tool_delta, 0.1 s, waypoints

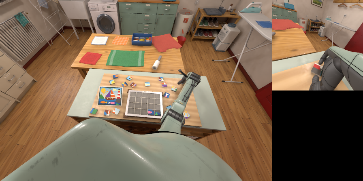R 420 748 622, -22 94 26, 78 1 63, 28, tips 22 24 128, 22 89 131, 8 52 90, -13 49 79. Base. Head 46 55. Camera 796, 0 82 57, 100 0 0

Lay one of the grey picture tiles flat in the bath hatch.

R498523512497500505499t500500500i500500500m500500500r500501499 B500500500 E495499
